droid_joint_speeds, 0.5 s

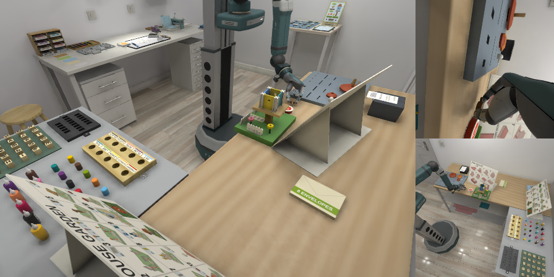R joints 27 71 102 -55 -67, 586 -301 824, 27 -76 -59, 94 34 -1, 9, tips 15 29 125, 16 61 126, 7 44 69. Torso joints 748. Base. Camera 877 -1315 1357, -50 60 -62, 78 63 -2

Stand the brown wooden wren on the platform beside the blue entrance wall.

[0.00, -0.09, 0.07, 0.02, 0.00, 1.00, 0.000, 0.000, 0.000, 0.000, 0.000, 0.000, 0.000, 0.000, 0.000, 0.000, 0.000, 0.000, 0.000]
